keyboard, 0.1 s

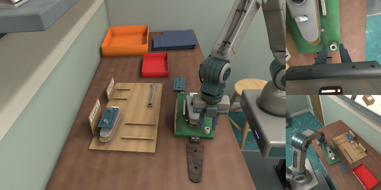R 189 572 601, 0 100 0, 99 0 -17, 31. Base. Camera 617, -4 58 82, 100 7 0

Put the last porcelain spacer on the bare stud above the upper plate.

> f3
